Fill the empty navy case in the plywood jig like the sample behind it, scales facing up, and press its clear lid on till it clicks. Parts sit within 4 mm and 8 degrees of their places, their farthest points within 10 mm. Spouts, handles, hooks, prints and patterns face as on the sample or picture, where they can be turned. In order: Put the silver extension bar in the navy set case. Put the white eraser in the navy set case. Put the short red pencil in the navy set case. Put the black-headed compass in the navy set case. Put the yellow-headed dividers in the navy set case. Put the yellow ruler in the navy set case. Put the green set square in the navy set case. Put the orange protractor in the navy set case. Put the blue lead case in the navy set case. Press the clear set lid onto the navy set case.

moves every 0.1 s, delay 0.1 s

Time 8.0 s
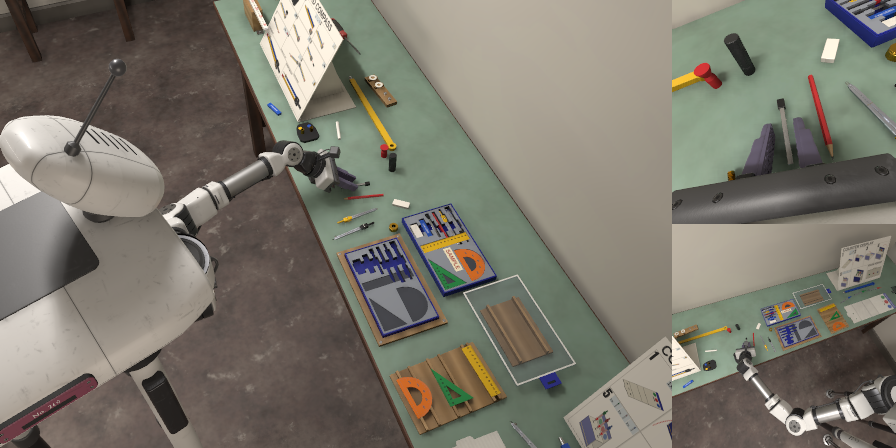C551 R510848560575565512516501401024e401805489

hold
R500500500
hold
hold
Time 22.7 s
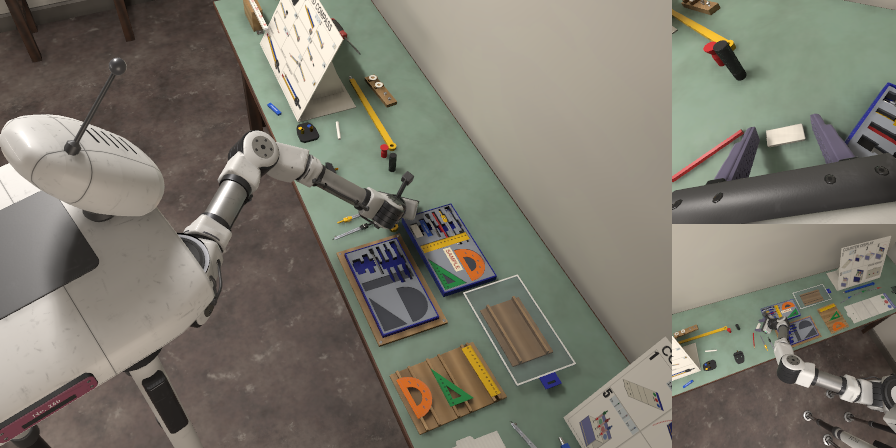C551 R542846544525564572594500467064e452758500

R500500500
hold
hold
hold
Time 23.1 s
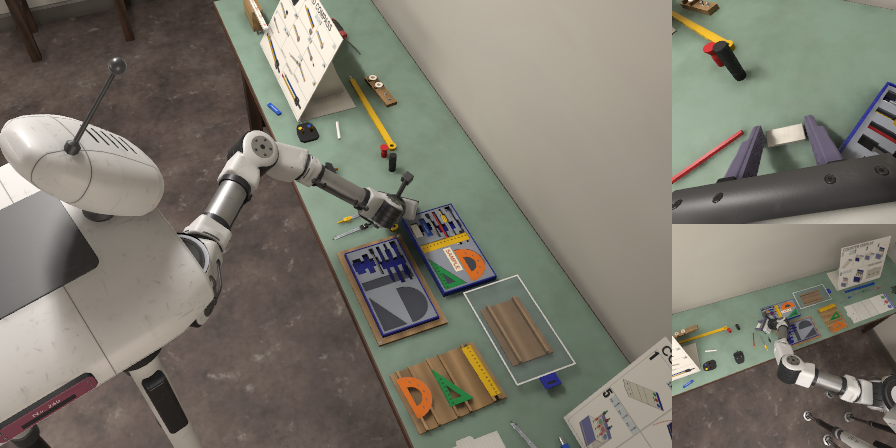C551 R542846543526564572594500466046e452758500

hold
R500500500500500500496
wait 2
R500494500
R500486500
R500472499
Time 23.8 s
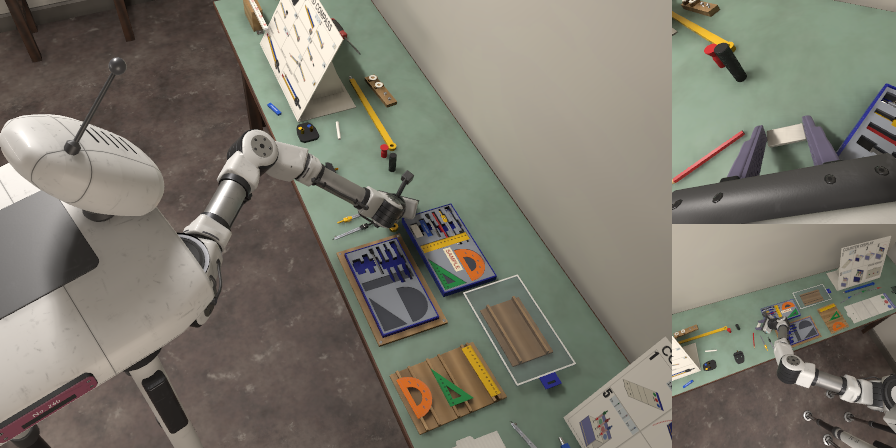C551 R542845543526564572594500466045e452757500

R498463496500501500500
R491464485500507500500e480466500
R485472472500513500500e469467501
R480483464500517500500e457485505
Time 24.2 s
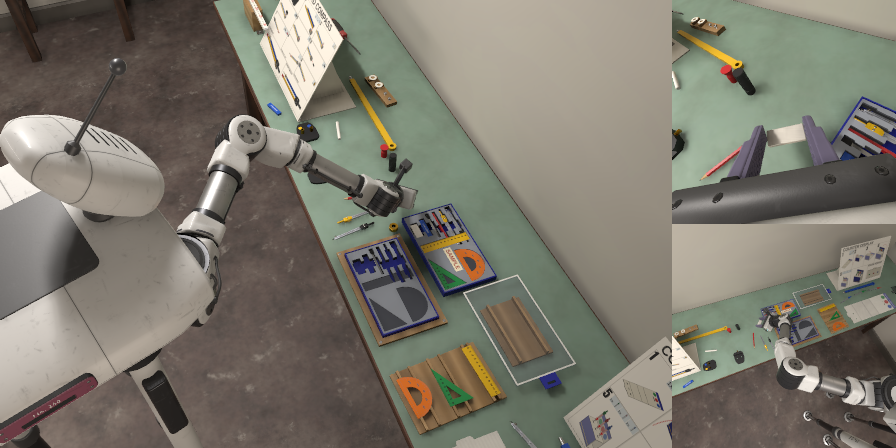C551 R540831539531564570592500460045e447747500

R479491461500519500500e455494505
R479497460500519500500
R480498459500519500500
R479500458500519499500
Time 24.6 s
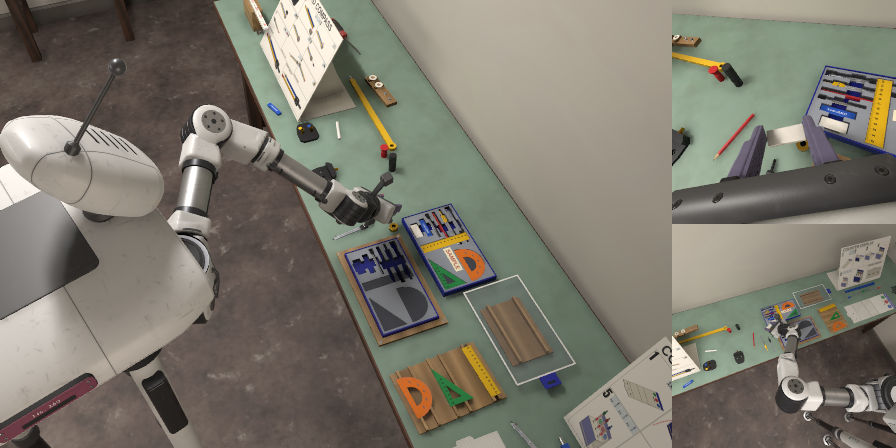C551 R531827522548564560578500437045e429741501

R478501458500519499500
R478502459499520500500
R479503459499520500500
R479505459500519499500
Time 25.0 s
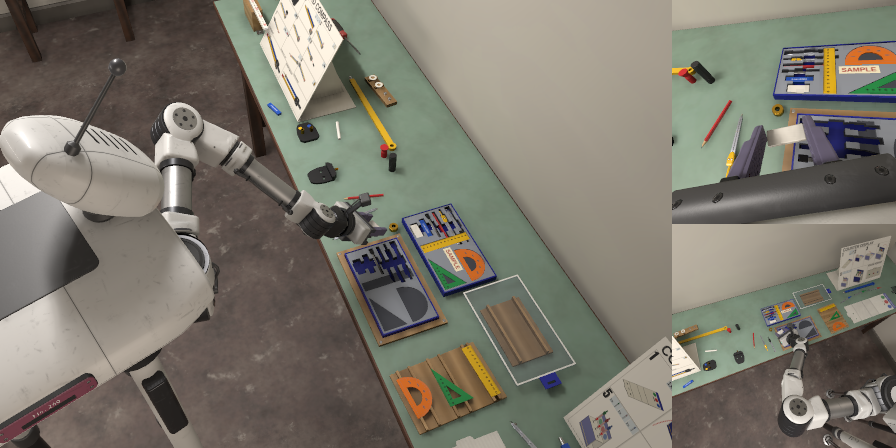C551 R522827505563564544557500418045e415738500

R479509461500518499500
R483520469500515500500
R489530478500510500500
R495528489500505500500
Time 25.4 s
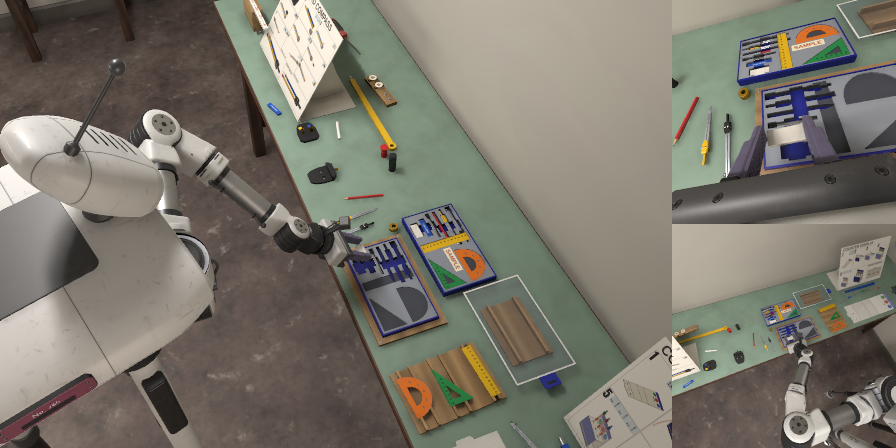C551 R514833490572563528536500407045e403741498

R499519497
R500509501
hold
R500500500
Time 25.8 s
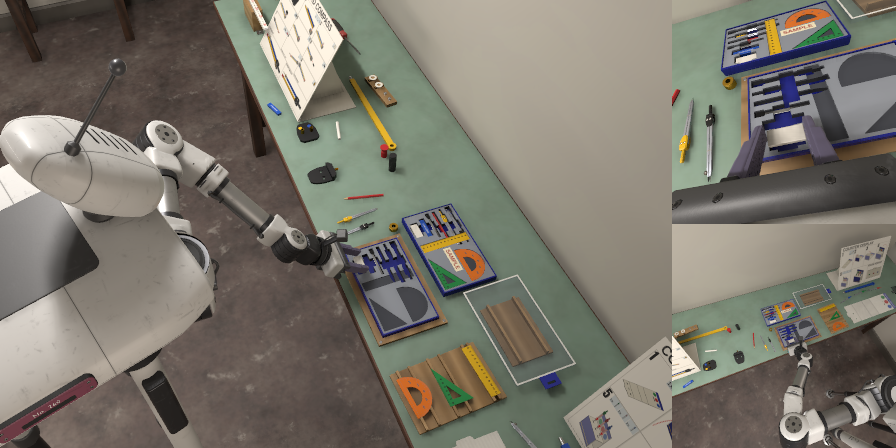C551 R513840488573563526533500406045e401750500

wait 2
R500503500
R499507501
R499508501
R500507501
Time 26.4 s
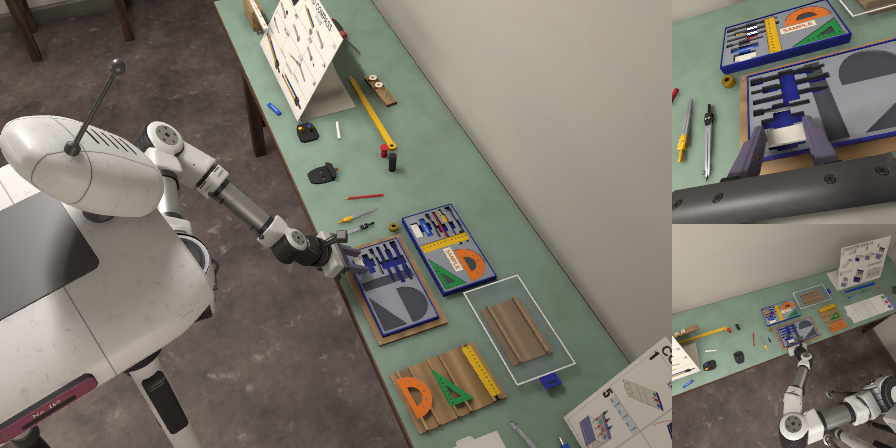C551 R513842488573563526533500406045e401752500

R500504501
hold
hold
R500500499499500500510
R500500499499500500505
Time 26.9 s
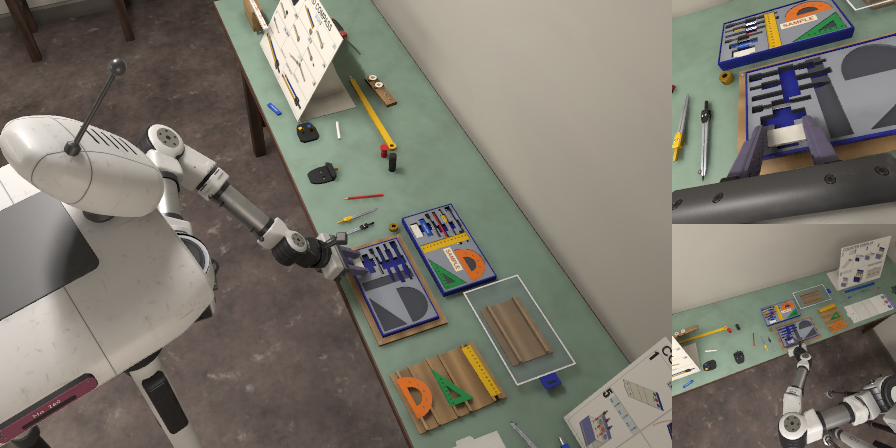C551 R513844489573563526533500406045e401754500

R500500500
hold
hold
hold
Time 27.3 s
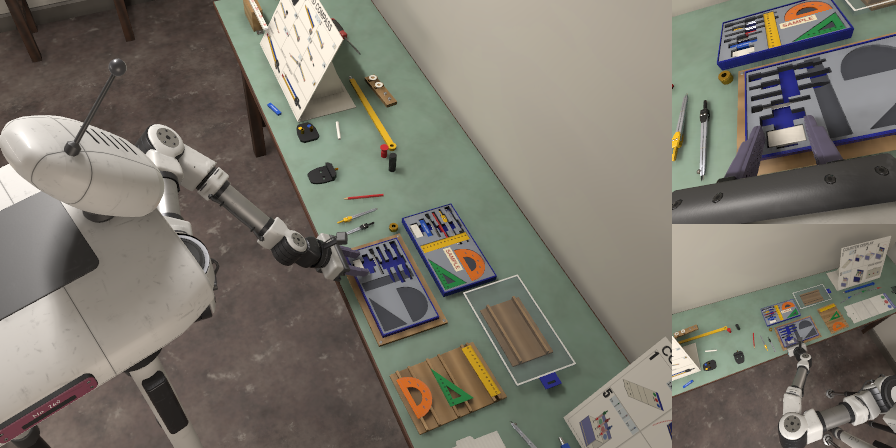C551 R513844489573563526533500406055e401753500

hold
hold
R500499500
R500494500
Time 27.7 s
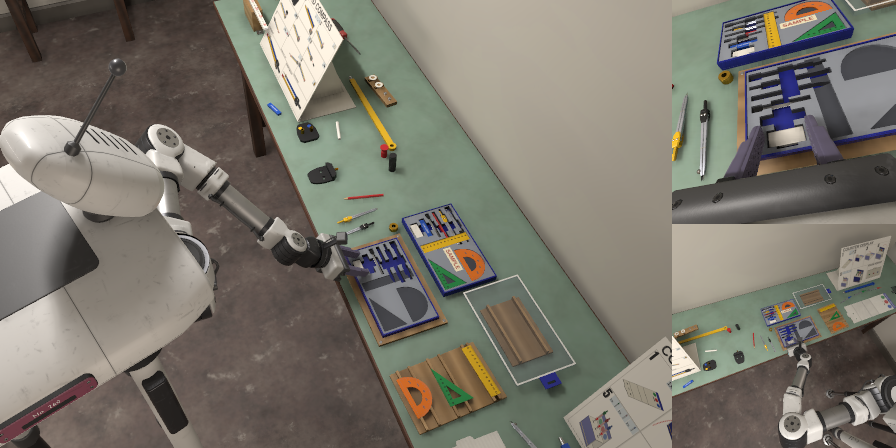C551 R513844489573563526533500406050e401753500

R500487500500500500496
R500475503
R500466508
R499469523500502500500
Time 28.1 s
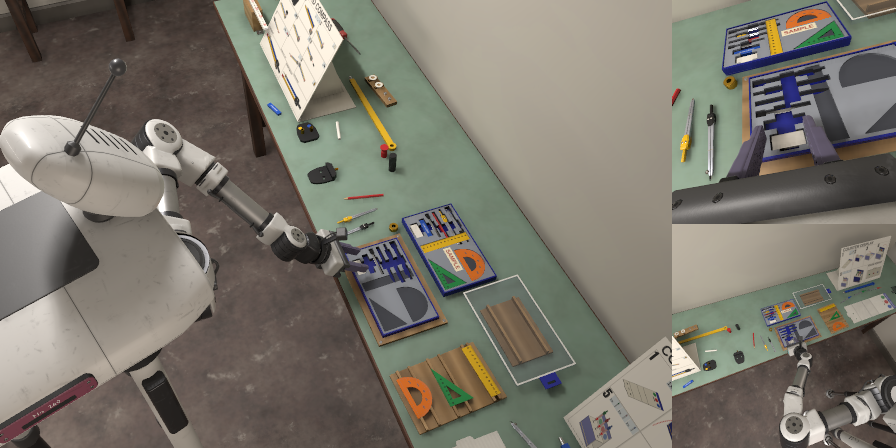C551 R513838489573563526533500406046e401747499

R498478540500504500500
R497487550500506500500
R497493553500506500500
R497497554500506500500
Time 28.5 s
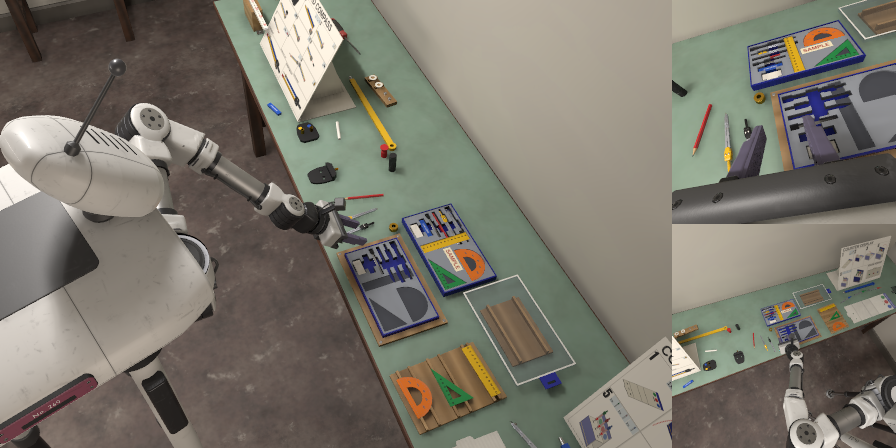C551 R512828504574564522528500404046e398733494

R497499554500505500500
R497501553500505500500
R497504553500506500500
R497507553500506500500
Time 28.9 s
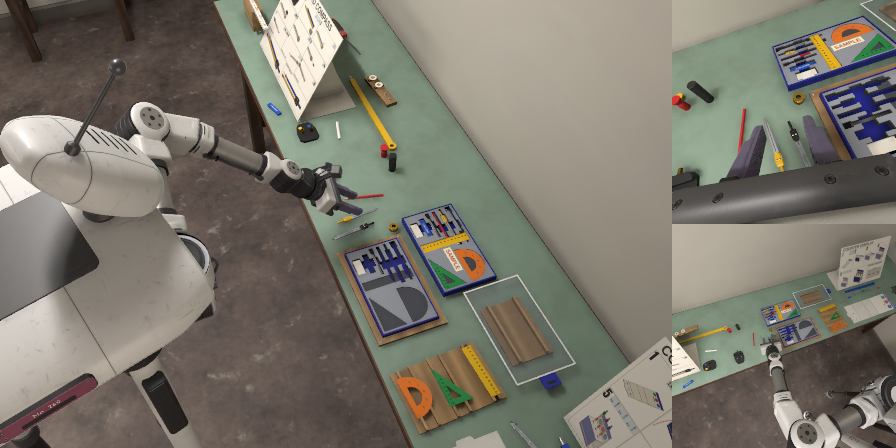C551 R511827527575564515520499402046e399733495

R497512549500505500500
R498522535501503500500
R499531520e510528509
R500528508500500500500e508521506
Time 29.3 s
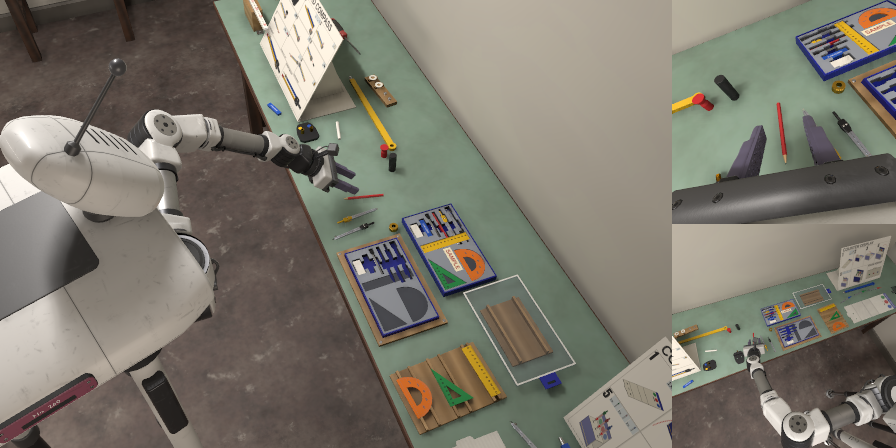C551 R510833546576564510513500401046e403743499

R499518502e503514503
R499508500e500507501
Re499502500
hold
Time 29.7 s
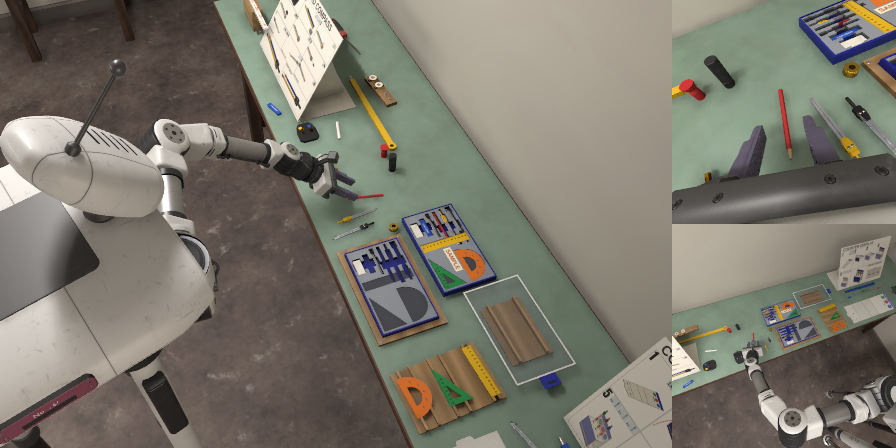C551 R509841548576564509513499401046e405750500

hold
R504501500500501501479
R509503501
R517506502
